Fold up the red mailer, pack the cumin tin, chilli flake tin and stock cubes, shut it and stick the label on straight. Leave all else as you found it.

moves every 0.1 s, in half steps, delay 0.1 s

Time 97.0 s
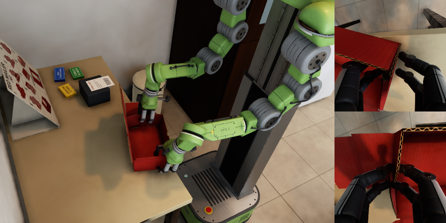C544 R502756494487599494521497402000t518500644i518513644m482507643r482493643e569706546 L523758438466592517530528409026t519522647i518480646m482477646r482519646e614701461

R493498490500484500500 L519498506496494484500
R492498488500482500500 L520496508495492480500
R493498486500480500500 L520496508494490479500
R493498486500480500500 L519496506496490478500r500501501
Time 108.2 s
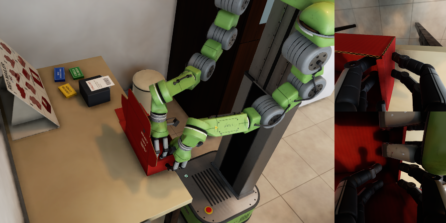C544 R514743437499595468548472417030t518477647i518523647m482523646r482477646e557697520 L532756438476596515541523412003t519508642i518488642m482489643r482508642e616699462

hold
hold
hold
R498506501
R498510501
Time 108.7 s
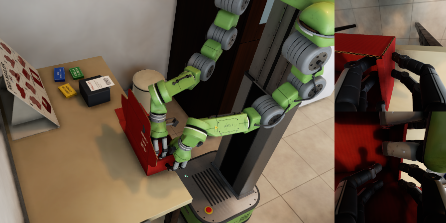C544 R514743437499595468548472417030t518477647i518523647m482523646r482477646e556697520 L532756438476596515541523412003t519508642i518488642m482489643r482508642e616699462

R498514501
R498518501500500500500
hold
hold
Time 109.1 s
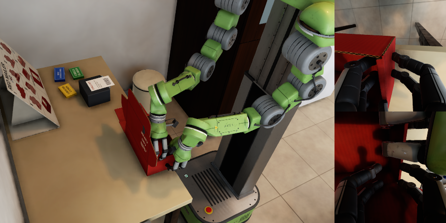C544 R514744437500594467548471417033t518477647i518526647m482523646r482477646e556698520 L532756438476596514541523412003t519508642i518488642m482489643r482508642e616699462

Ri500496499
hold
Ri500495499
R496502504i500494500
R495494507
R495494507
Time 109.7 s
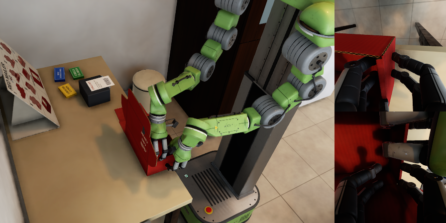C544 R514744437500594467548471417034t518477647i518527647m482523646r482477646e556698520 L532756438476596515541523412003t519508642i518488642m482489643r482508642e616699462

R495498507i500492498
Ri500493498
Ri500492498
hold
Ri500491498
hold
R497508504
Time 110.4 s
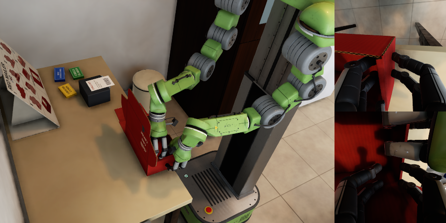C544 R513743438499594467547471417032t518477647i518525647m482523646r482477646e556698521 L532756438476596515541523412003t519508642i518488642m482489643r482508642e616699462

R496512504i500490497
R496520504
R496526504
hold
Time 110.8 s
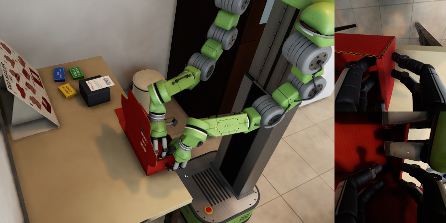C544 R513743437500594466547470417031t518477647i518525646m482523646r482477646e556698521 L532756438476596514541523412003t519508642i518488643m482489644r482508642e616699462

Ri500489499
R496522506
hold
hold
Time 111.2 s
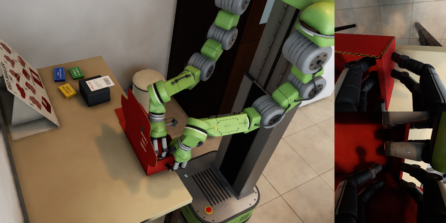C544 R513744438500594465547469417032t518477647i518525646m482523646r482477646e556698521 L532756438476596514541523412003t519507642i518488643m482488644r482508642e616699462

Ri500488500
hold
R496526506i500488500
R496532506
R495538507i500488499
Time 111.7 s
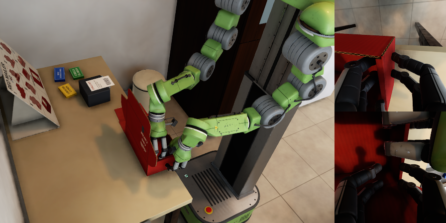C544 R513744438501594465547469418031t518477647i518524646m482523646r482477646e556698521 L532756438476596514541523412003t519507642i518488643m482488644r482508641e616699462

R496544509
R496544509
R496544509i500487500
hold
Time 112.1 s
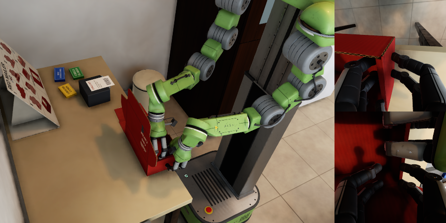C544 R513744438501593464547468418031t518477647i518524646m482523646r482477646e556698521 L532756438476596514541523412003t518507642i518488643m482488644r482507641e615699462

Li500525486m500529483r500477488
Ri500486500 L500518504
hold
Lt500487494i500524487m500527484r500480490
R496530506 Lt500494497i500511495m500513494r500490496
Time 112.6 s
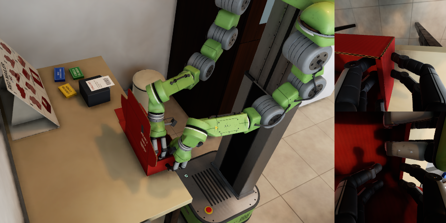C544 R513744438502593464547467418032t518477647i518525646m482523646r482477646e556698521 L532756438476596514541523412003t518507642i518487644m482488645r482507641e615699462

R496518506i500485500 Lt500501500i500500501m500500501r500500501
R496506506 L500514504i500499500m500499500r500501500
R496492506i500485499 L501510506t500502501i500499500m500499500r500502501
R495466522i500487498 L498498505t500502500i500499499m500499499r500502500
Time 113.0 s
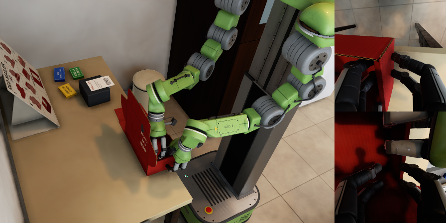C544 R513744439501594467547470417024t518477647i518518647m482523646r482477646e556698521 L532758438477596515541524412007t518508642i518485644m482485645r482508642e616699462

R495430543502500504500i500505499 L500490504t500504500i500497499m500497499r500504500
R497434571506500504500i500511500 L503490505t500515503i500488502m500488501r500515503
R496454591511502504500 L504494504t500516504i500488502m500488501r500516504
R492480600512502501500i500506500e512506541 Li500492502e497498499
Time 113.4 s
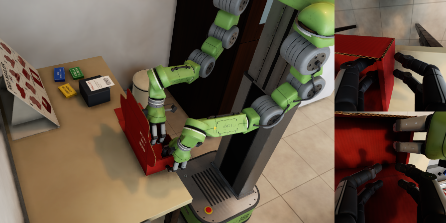C544 R511733449498595469548474416025t518477647i518519646m482523646r482477646e557696525 L532757439477596515541524412024t518518644i518478645m482479645r482517643e616699462

R481496601511500499500i500503500 Lt500506502i500497501m500496501r500507502
R471508599509500496500 Li500499501
R464512598508500494500
R461512597507500492500 Li500499500
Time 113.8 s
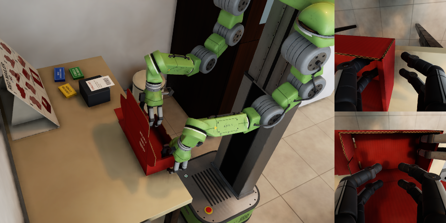C544 R507732471499597476547479414030t518477647i518523646m482523646r482477646e560697535 L532756439477596515541524412039t518527647i518473646m482472647r482527646e616698462

R461512597505500493500 Lr500501500
R461512597505500493500 L498494501496500491500
R461514597505500493500 L489488501488498481500
R460512596505500493500 L489488501488498481500
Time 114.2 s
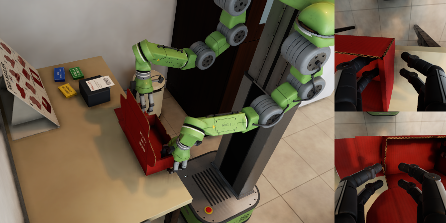C544 R498735491505598479546479413030t518477647i518523646m482523646r482477646e559697541 L531756438481597513542520412039t518527647i518472646m482472647r482528646e615698461

R460514596505500493500 L496496500
R473508567504500496500
R491502527 L503500501
hold
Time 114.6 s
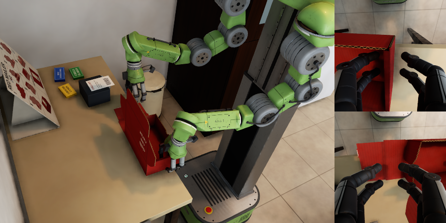C544 R491737508509598481545479413030t518477647i518523646m482523646r482477646e556696545 L530755438488599509544514411039t518527647i518472646m482472647r482528646e610696460

R504498498
R502498499
hold
hold
